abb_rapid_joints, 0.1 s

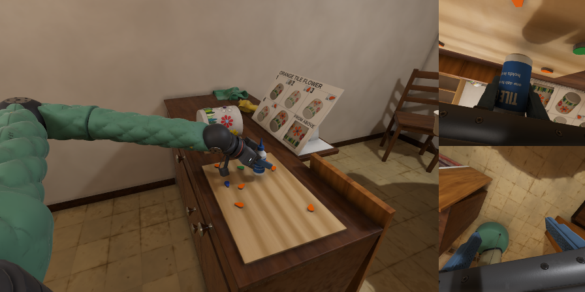R joints 145 67 -126 107 113 -100 35, 651 -473 1131, 0 0 -100, 0 -100 0, 110. L joints 96 68 -104 128 -123 32 -141, 719 203 876, 61 -55 -58, 65 76 -4, 39. Torso joints 504. Base. Head 30 30. Camera 138 44 1287, 74 43 -51, 50 -87 0
T_ROB_R: MoveAbsJ [145.4,66.8,-125.6,106.7,113.3,-100.1,35.4], vmax, fine, tool0;
T_ROB_R: g_MoveTo 110.0;
T_ROB_L: MoveAbsJ [96.5,67.6,-104.2,128.0,-122.8,31.7,-141.1], vmax, fine, tool0;
T_ROB_L: g_MoveTo 39.0;
Set_torso [503.9];
Set_base [0.0,0.0,0.0];
Set_head [29.9,30.5];

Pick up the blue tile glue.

T_ROB_L: MoveAbsJ [95.0,67.1,-104.4,128.5,-126.3,32.2,-140.8], vmax, fine, tool0;
T_ROB_L: g_MoveTo 34.9;
